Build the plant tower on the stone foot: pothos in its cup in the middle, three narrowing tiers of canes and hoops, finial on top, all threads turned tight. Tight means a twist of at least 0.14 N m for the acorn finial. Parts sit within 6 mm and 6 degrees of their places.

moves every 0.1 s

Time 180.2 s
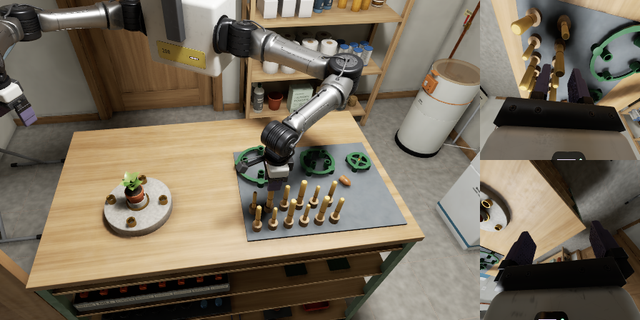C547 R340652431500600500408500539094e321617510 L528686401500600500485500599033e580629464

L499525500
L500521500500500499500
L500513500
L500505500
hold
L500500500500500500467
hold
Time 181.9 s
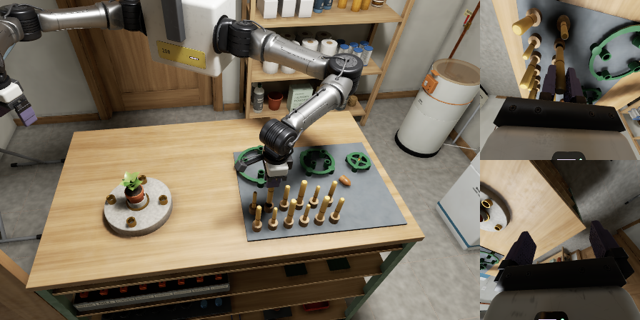C547 R340652431500600500408500539094e321617510 L527680401500600500485500599017e580629463

L486448499
L480449499e491484490
L469458500
L458470499
L448481499
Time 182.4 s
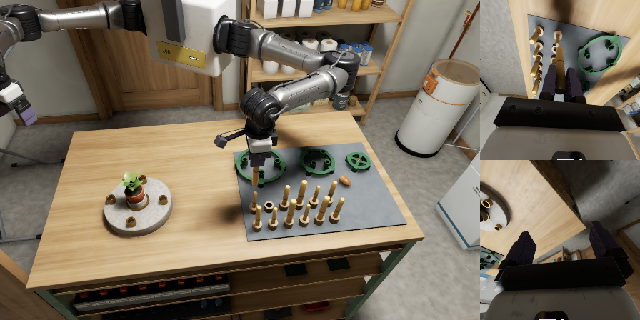C547 R340652431500600500408500539094e321617510 L512659401501600500485500599017e574622457

L444486499
L444489499
L444490499500500501500e464487473
L444490499e462485475
L444489500e459486476
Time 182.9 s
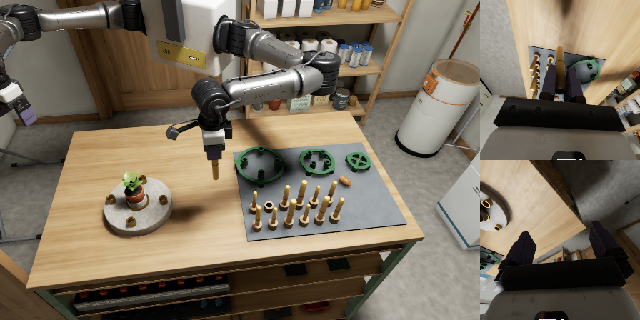C547 R340652431500600500408500539094e321617510 L483653400500600500485500599017e556615442

L444489499e457487478
L444490499e455488480
L445490499e453489482
L444489499e453490485
L444490499e450490487
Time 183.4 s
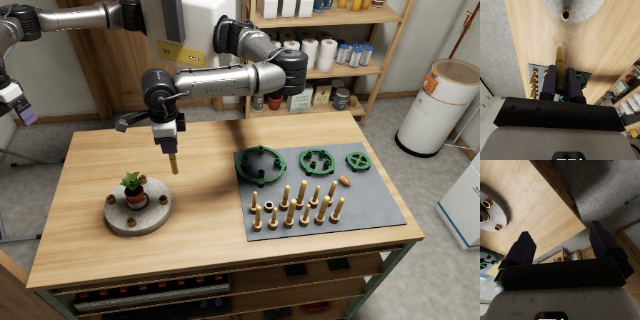C547 R340652431500600500408500539094e321617510 L454648400500600500485500599017e532609432

L443491499e448491490
L444493500e446493492
L443495500e446496495
L443497499e445498498
L444500499e445500501
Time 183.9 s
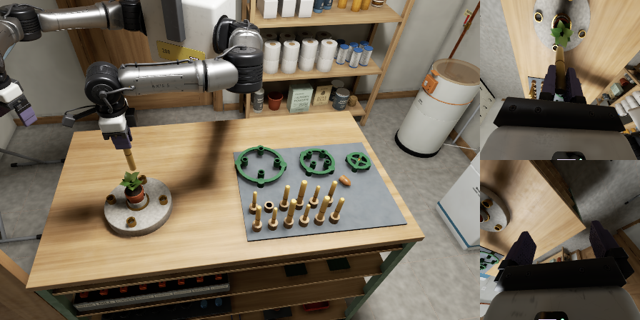C547 R340652431500600500408500539094e321617510 L425645400500600500485500599017e504606429

L447508499e447505503
L452519499e452510504
L462534499
L472543499
L482544499
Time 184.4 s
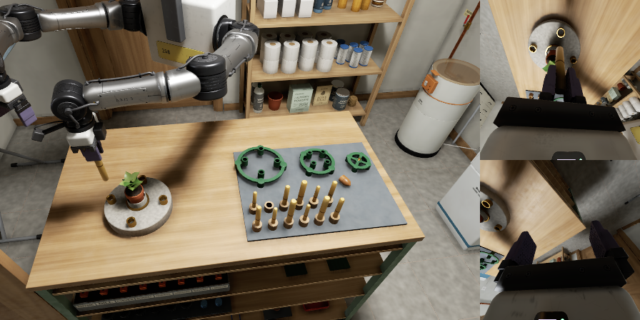C547 R340652431500600500408500539094e321617510 L405660399500600500485500599017e481613430

L490538499
L495533500
L498531500e499513499
L500527500
L501523500
